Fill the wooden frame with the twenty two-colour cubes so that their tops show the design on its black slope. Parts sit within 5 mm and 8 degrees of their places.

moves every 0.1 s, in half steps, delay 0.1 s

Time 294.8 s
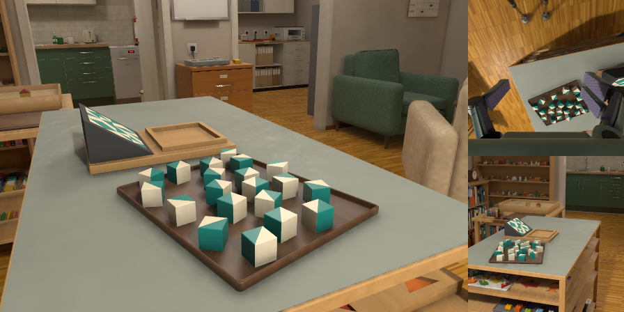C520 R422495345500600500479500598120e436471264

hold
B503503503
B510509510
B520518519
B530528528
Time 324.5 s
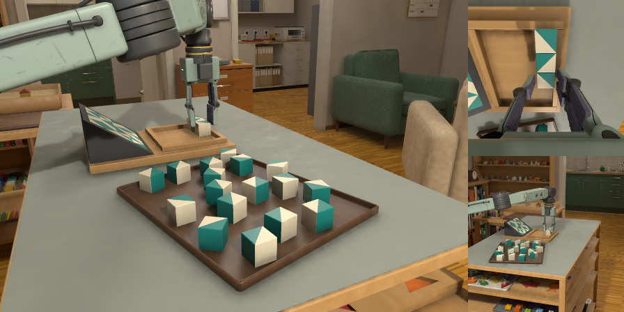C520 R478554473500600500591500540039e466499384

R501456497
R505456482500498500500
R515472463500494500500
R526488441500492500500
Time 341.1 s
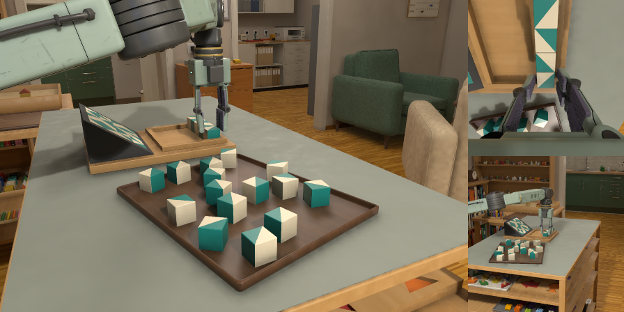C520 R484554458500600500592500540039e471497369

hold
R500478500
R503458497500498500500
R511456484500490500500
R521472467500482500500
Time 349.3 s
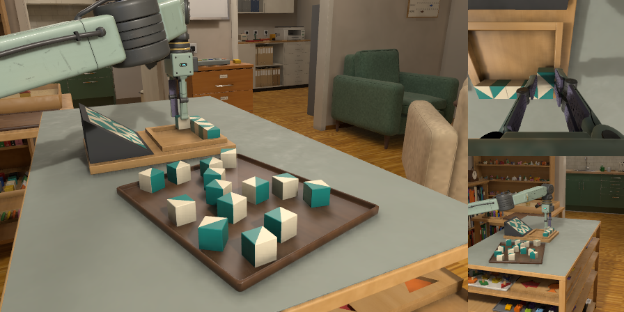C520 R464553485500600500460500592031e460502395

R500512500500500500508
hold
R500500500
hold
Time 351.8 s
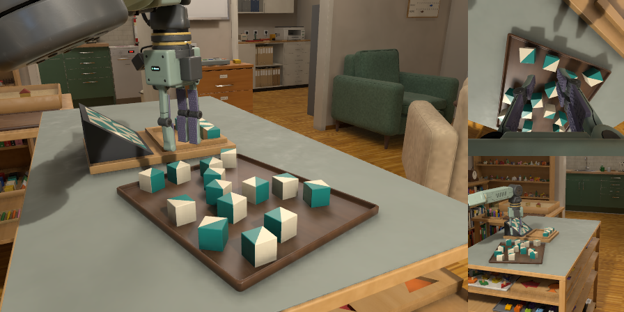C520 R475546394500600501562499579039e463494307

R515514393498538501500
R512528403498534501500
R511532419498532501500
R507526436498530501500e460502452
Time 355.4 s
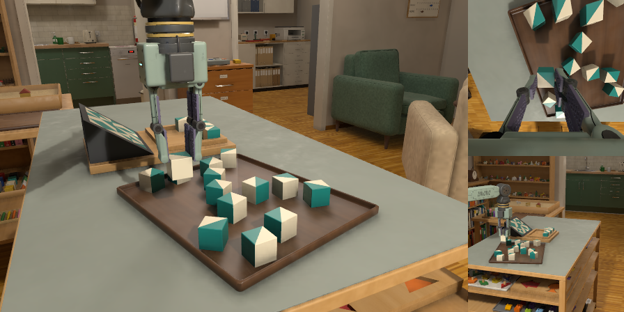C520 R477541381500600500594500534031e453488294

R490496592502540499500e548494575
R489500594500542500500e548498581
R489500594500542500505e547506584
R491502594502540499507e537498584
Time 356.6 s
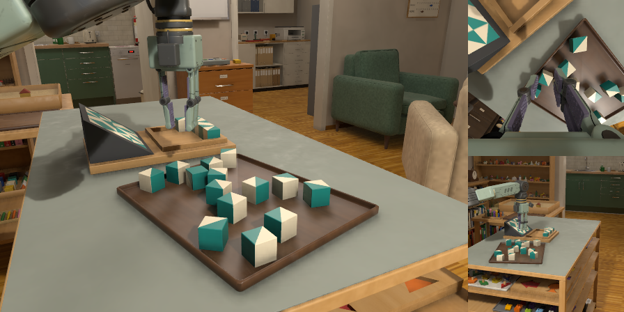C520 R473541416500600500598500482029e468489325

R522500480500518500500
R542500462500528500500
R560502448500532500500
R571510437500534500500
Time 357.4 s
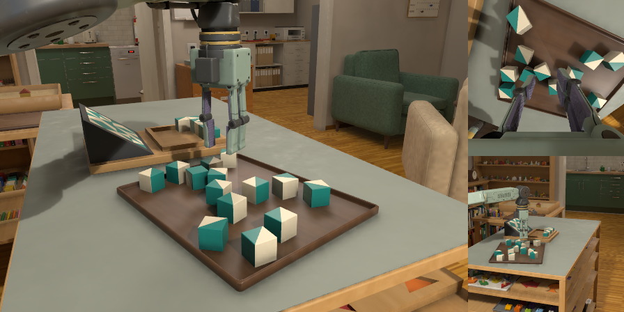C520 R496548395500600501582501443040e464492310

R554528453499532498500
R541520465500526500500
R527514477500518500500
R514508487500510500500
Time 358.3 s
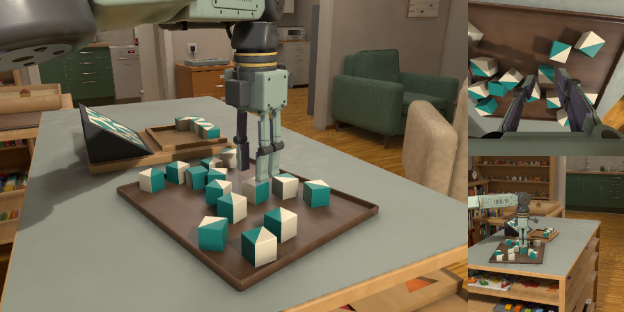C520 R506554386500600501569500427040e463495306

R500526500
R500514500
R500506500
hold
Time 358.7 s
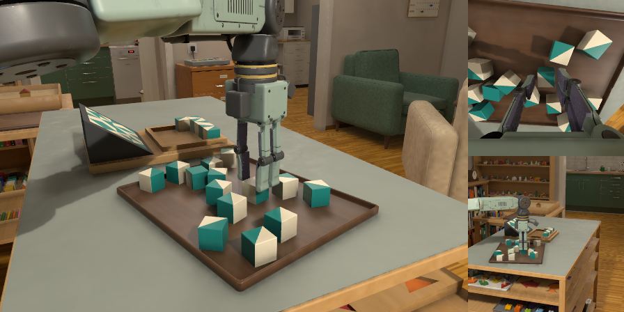C520 R506557386500600500569501427040e464497306

hold
R500500500500500500489
hold
hold
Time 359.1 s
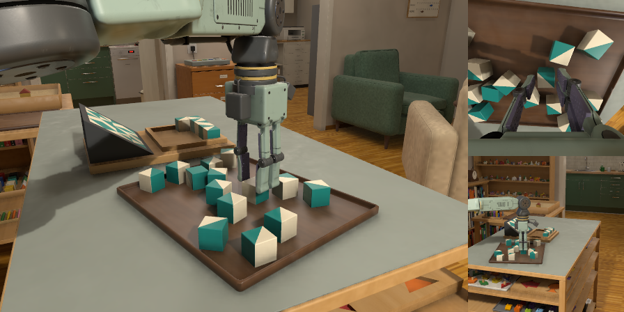C520 R506558386500600500569501427037e464497306

hold
R500500500500500500496
hold
hold
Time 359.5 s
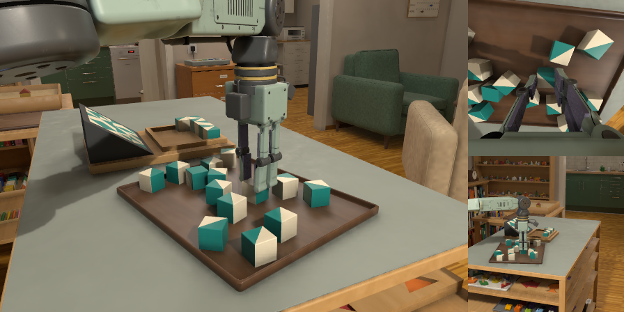C520 R506558386500600500569501427031e464497306

hold
R500484500
R500466500
R500450500
R497446503
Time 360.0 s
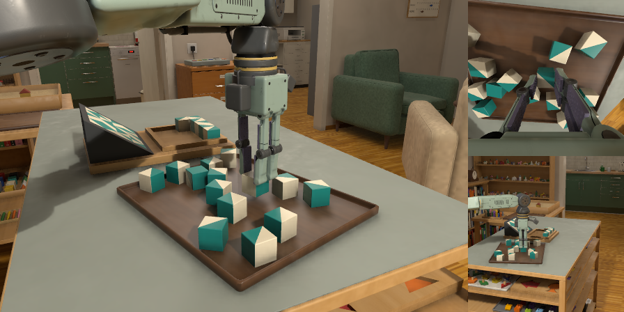C520 R506550386500600501569501427031e463494306

R493448518498504501500
R484456538498506501500
R474466561499508498500
R464478579500508500500
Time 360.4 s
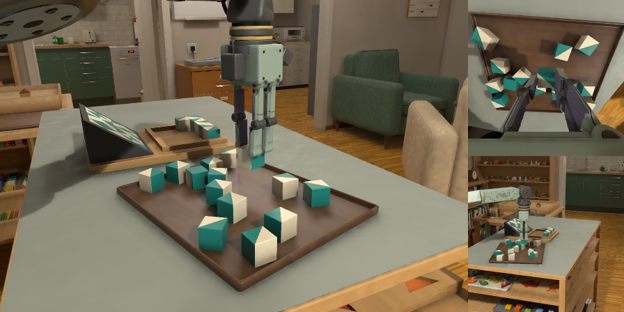C520 R503542393500600500566500425031e464489312

R459490587500510500500
R456496595500510500500
R457500597502510499500e525510572
R457500597502510499500e528526575
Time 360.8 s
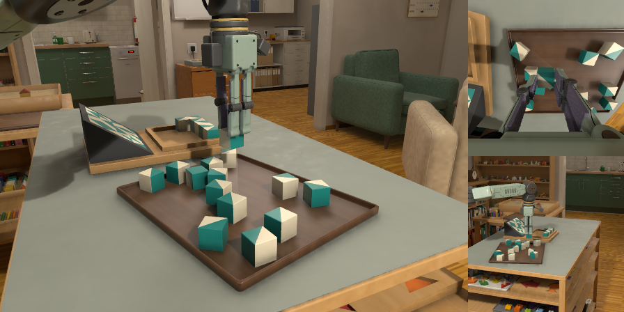C520 R493541415500600500560500420031e468487326

R459502596502510499500e522518580
R457500597500508500500e512502582
R457500597500508500500
R456500595502510499500
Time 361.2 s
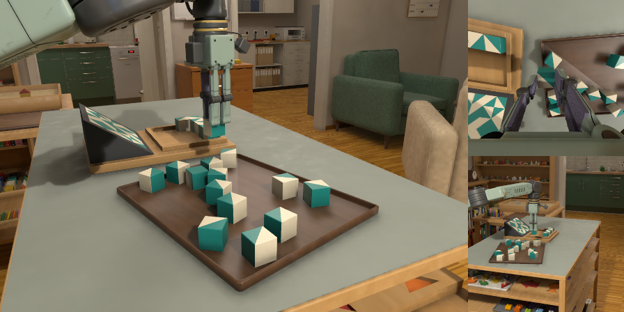C520 R485541432500600499555500417031e471489344

R457500597502510499500
R457498597502510499500
R455498598502508499500
R455500598502510499500
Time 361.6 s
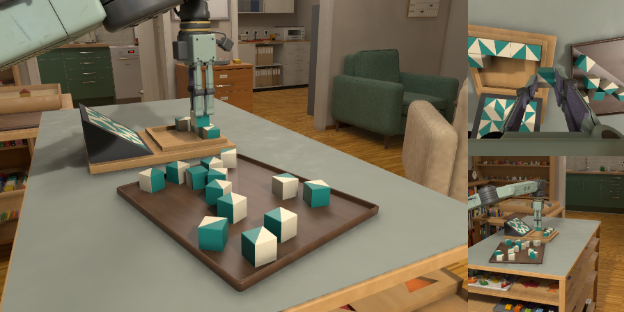C520 R476541452500600500549500413031e469488363

R460500589500510500500
R462500584500510500500
R469504570502508499500
R475508557502506499500
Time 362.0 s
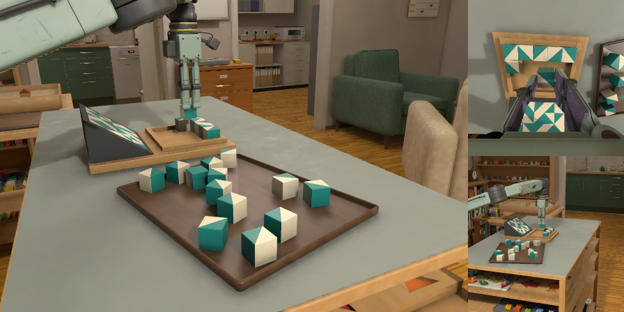C520 R468542471500600500543500410031e464489380

R484510538502506499500
R491508524
R496508511
R497510503
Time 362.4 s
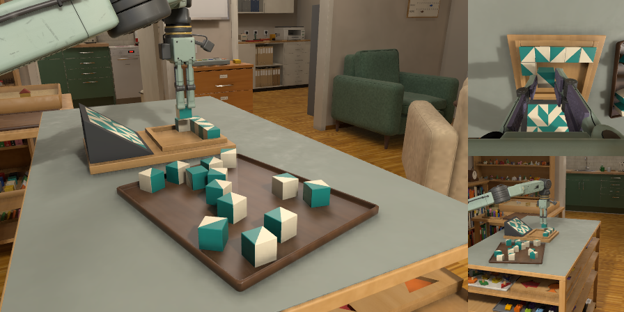C520 R466543475500600500541500409031e462490385

R500510500
R502506499
hold
hold
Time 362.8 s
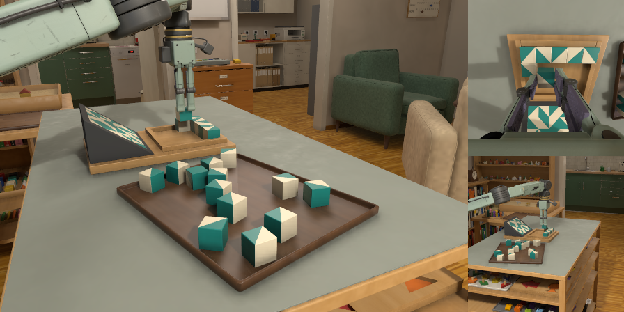C520 R466545475500600500541500409031e462491385

hold
R500512500
R501522502
R503528507
R506524513
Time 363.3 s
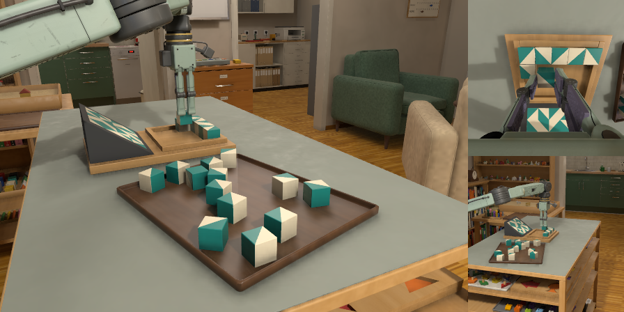C520 R467548476500600500541500409031e463493386

R502522510
R500518504
R500512500
R500506500500500500510
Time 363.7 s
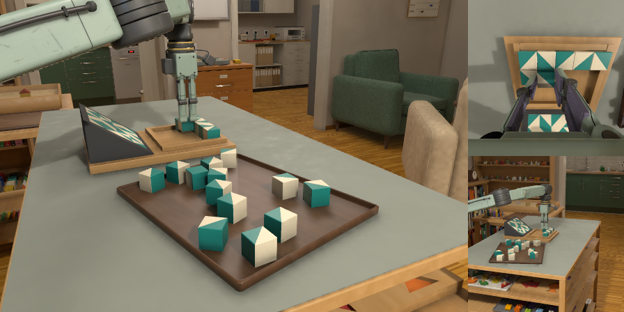C520 R467552477500600500541500409031e463495387

R500502500500500500508
hold
hold
hold
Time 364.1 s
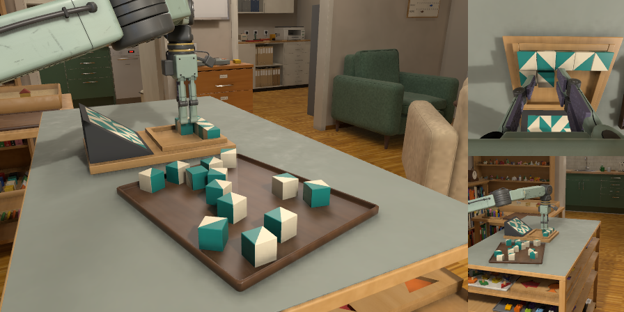C520 R467552477500600500541500409039e463495387

hold
R500484500
R501470497500502500500
R505468482500508500500
R509480461500516500500
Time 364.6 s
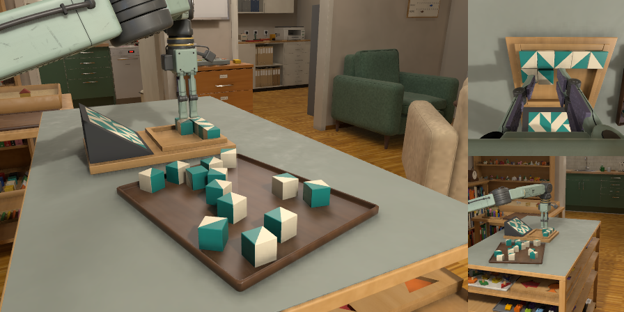C520 R467548476500600500539500408039e463493386

R517488438500522500500
R521490419500524500500
R525494406501524502500
R526498399499524503500
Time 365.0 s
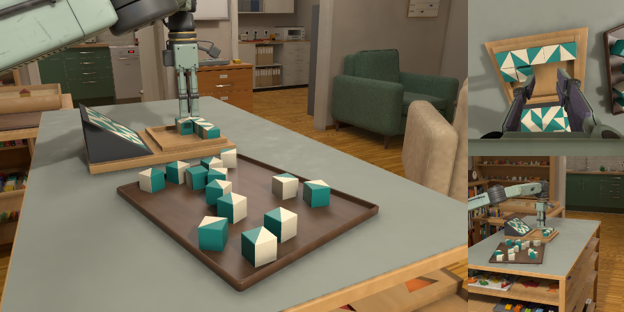C520 R472546458500600501521501402039e468489370

R526502399498524501500e521504404
R526502399498524501500e521522404
R528502398498526501500e514518402
R527500401498524501500
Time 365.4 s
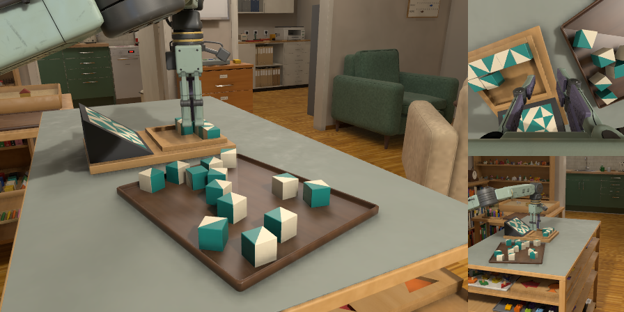C520 R477546440500600501506501400039e471490349

R525500397498524501500
R527500397498524501500
R527500397499526503500
R528500398498526501500
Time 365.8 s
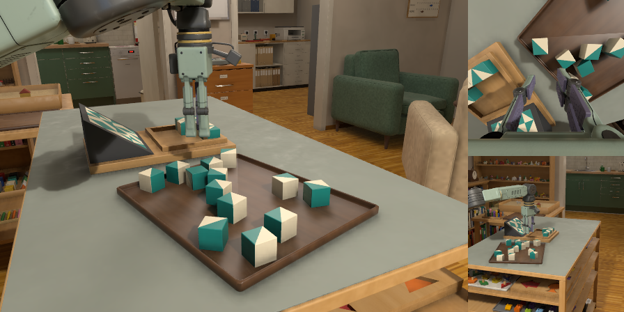C520 R483546416500600501486500401039e469489329

R526500399500524500500
R525504402500524500500
R525516406498524501500
R523528413498524501500
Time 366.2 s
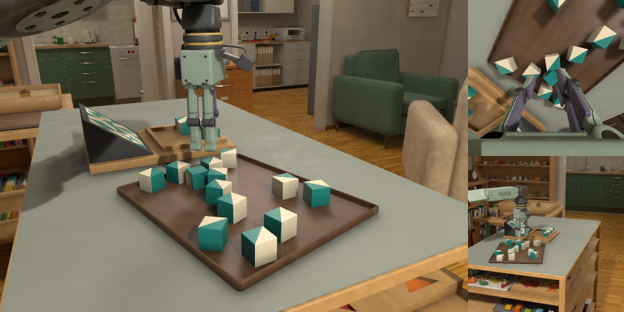C520 R488548396500600501469501405039e463489311

R519530428498522501500e480520443
R516526441498520501500e482518453
R511516460500514500500
R506510473500510500500
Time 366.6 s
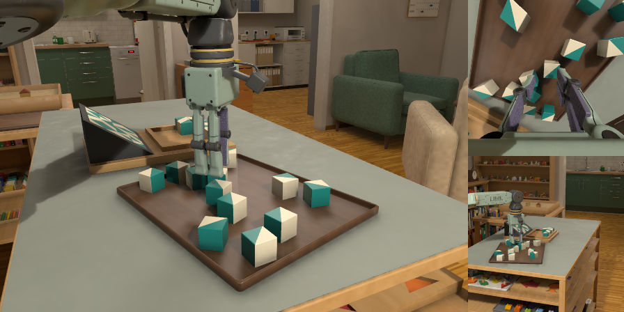C520 R491552386500600500458500409039e459492301

R503504488
hold
hold
hold
R500514500
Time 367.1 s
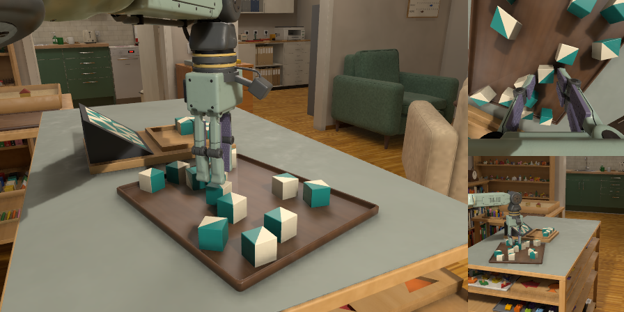C520 R491553384500600500456500410039e458492300

R500528500
R500526500
R500516500
hold
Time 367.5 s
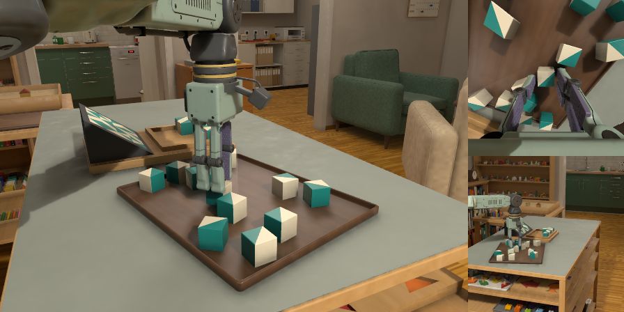C520 R491557384500600500456500410040e459494300

hold
R500500500
R500500500500500500490
hold
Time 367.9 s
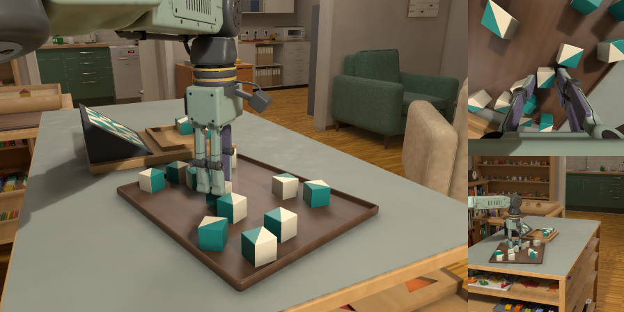C520 R491558384500600500456500410037e459494300

hold
hold
R500500500500500500496
hold
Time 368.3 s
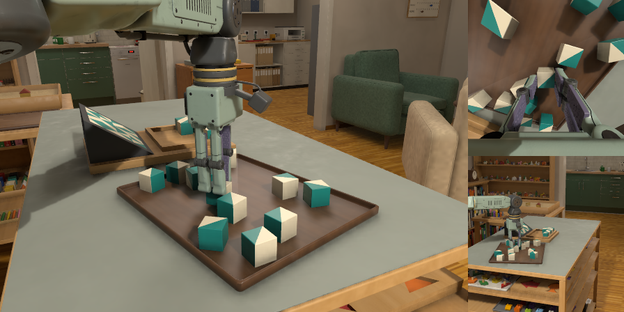C520 R491558384500600500456500410031e459494300

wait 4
R500484500
R500466500
R500450500
R499446503
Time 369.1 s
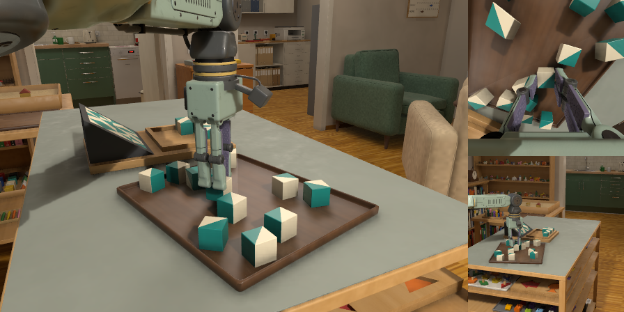C520 R491552384500600500456500410031e458491300

R495448519500492500500
R489456540500482500500
R482468564498476501500
R479478581498474501500
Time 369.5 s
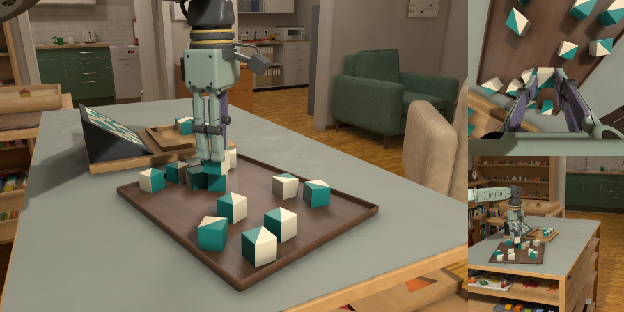C520 R489542392500600500466500406031e460487306

R478488595500474500500
R476496600502472499500
R473502603502472499500
R472502602502472499500
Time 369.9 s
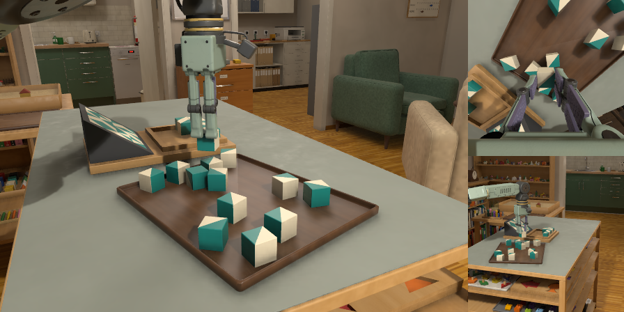C520 R484541412500600500485500401031e467486323

R473500603502474499500
R474500601502474499500e519512594
R475500603500472500500
R474500601500472500500
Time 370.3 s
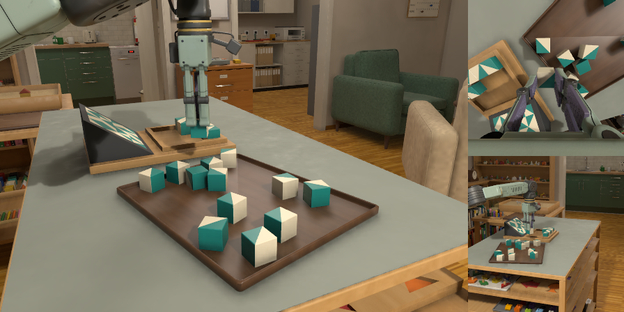C520 R479541433500600500504500400031e471488343

R473500603502472499500
R472500602502474499500
R474500596502474499500
R477500588502474499500
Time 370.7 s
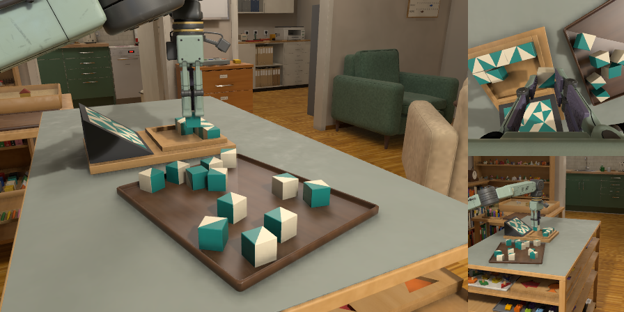C520 R474541451499600499521500402031e469490364

R482504573502476499500
R486508558502478499500
R492510541502482499500
R495508524502488499500
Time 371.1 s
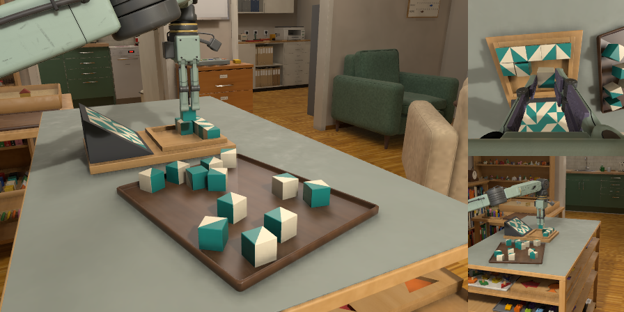C520 R470542466500600500537500407031e466492377

R497508512
R499508503
R500508500
R502506499
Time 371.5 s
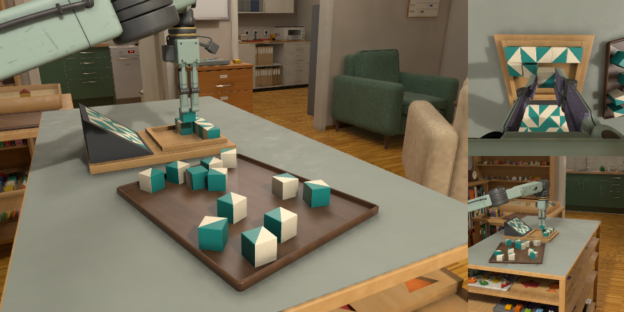C520 R469544468500600500541500409031e466493378

hold
hold
hold
R500512500
R500522500
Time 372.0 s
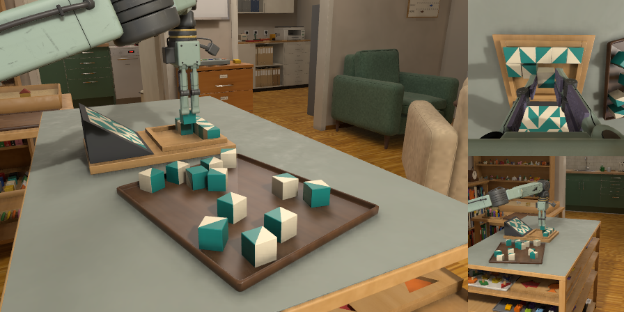C520 R470545468500600500541500409031e466493378

R502528506
R506524513
R503520512
R502518504
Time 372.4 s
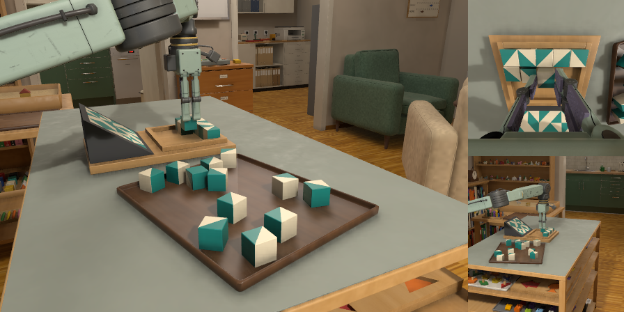C520 R470550470500600500541500409031e467496379

R500514500
R500508500500500500510
R500502500500500500508
hold
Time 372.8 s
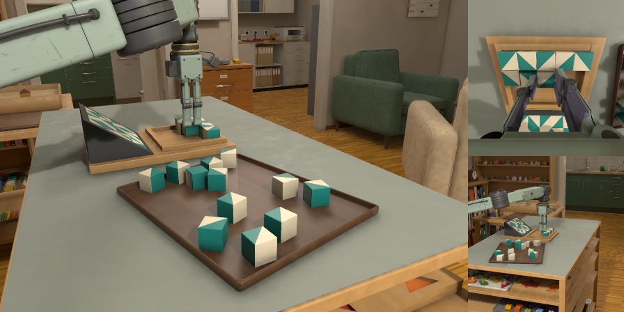C520 R470552470500600500541500409035e467497379

R500500500
hold
hold
R500484500
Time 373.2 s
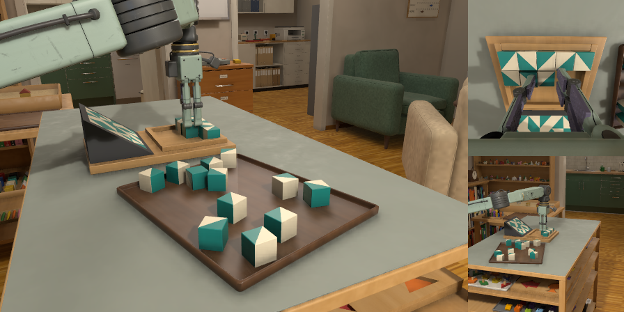C520 R470552470500600500541500409039e467497379

R501470497500502500500
R509468485500506500500
R518478466500512500500
R531486445500518500500
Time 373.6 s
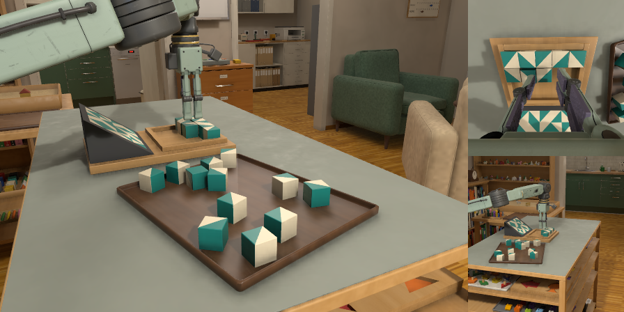C520 R473547465500600501535500406039e467494376

R540490430500520500500
R545496422498520501500
R547500417498520501500
R548504414498520501500
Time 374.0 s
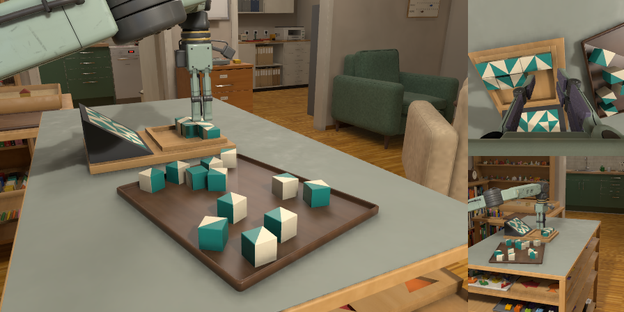C520 R481546451500600500523500403039e471492362

R548508414500520500500
R547518417500520500500
R542526425500520500500e507516431
R535528439498518501500
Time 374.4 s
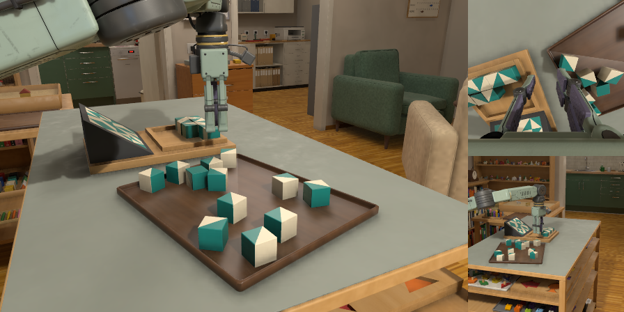C520 R491550433500600501507501400039e472493345

R527524451498516501500
R520516465498512501500
R513510479500508500500
R507504491500504500500
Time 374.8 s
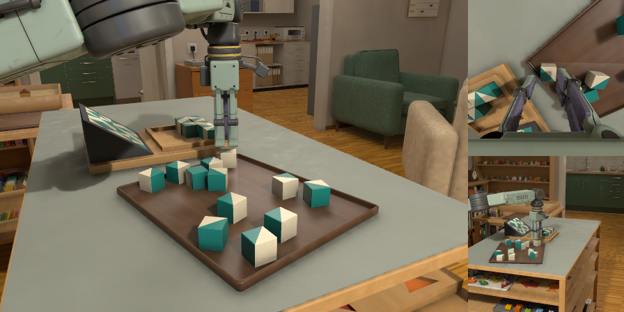C520 R494553427500600500500500400039e473495339

hold
hold
hold
R500514500
R500526500
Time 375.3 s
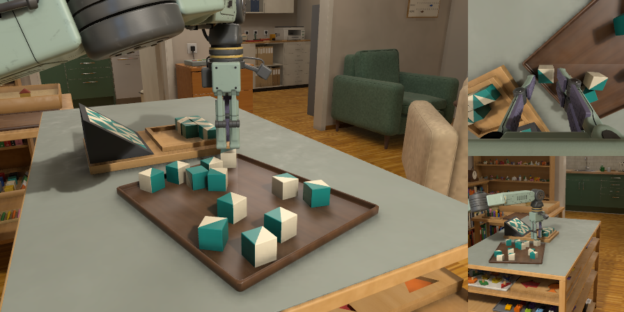C520 R495554426500600500499500400039e473495339

R500528500
R500516500
hold
R500502500
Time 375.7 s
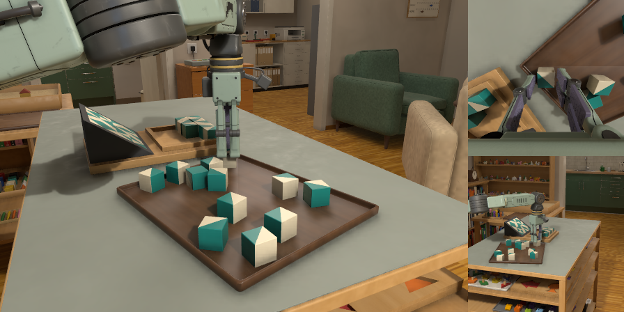C520 R495558426500600500499500400040e473497338

R500500500500500500490
hold
hold
hold
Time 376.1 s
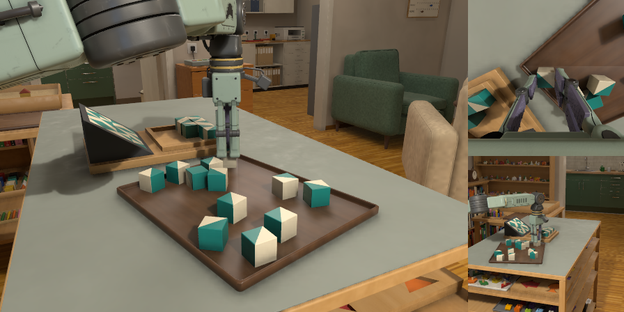C520 R495558426500600500499500400032e473497338

R500500500500500500496
hold
hold
R500484500
R500466500
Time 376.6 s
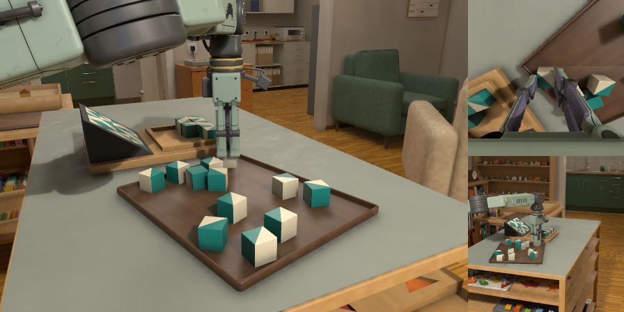C520 R495557426500600500499500400031e473497338

R500450500
R497446503
R490448517500494500500
R479456533500486500500
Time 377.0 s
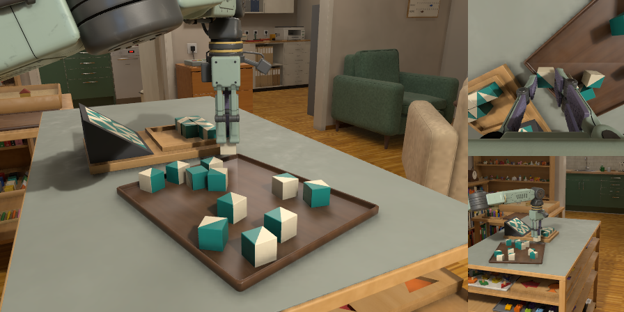C520 R494547427500600500499500400031e472492340

R466468552500478500500
R457478567500476500500
R451488578500476500500
R449496583500476500500
